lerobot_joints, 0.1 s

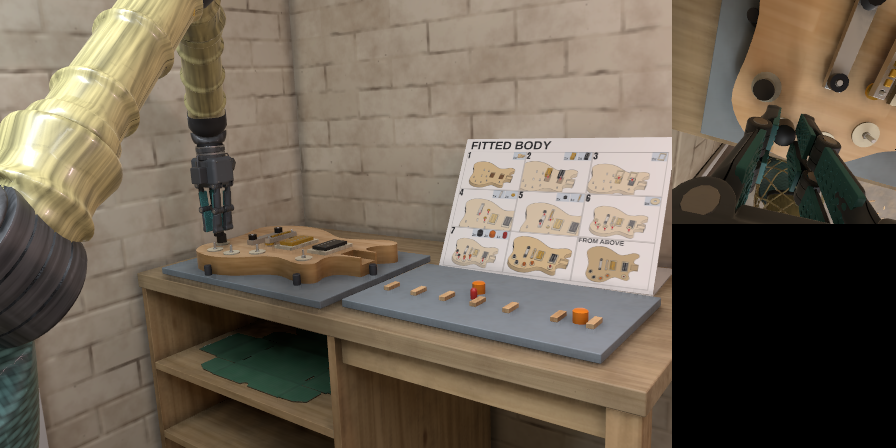R joints 134 -7 34 80 -23 -59 51, 792 137 997, 0 0 -100, -16 -99 0, 19. Torso joints 571. Camera -277 -815 1257, 84 51 -20, 50 -86 -6
{"j1.pos": 133.5, "j2.pos": -7.2, "j3.pos": 34.0, "j4.pos": 80.0, "j5.pos": -23.2, "j6.pos": -58.6, "j7.pos": 50.9, "grip.pos": 17, "t1.pos": 570.6}

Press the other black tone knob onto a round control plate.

{"j1.pos": 133.5, "j2.pos": -7.1, "j3.pos": 34.0, "j4.pos": 80.0, "j5.pos": -23.2, "j6.pos": -58.7, "j7.pos": 50.9, "grip.pos": 0, "t1.pos": 570.6}
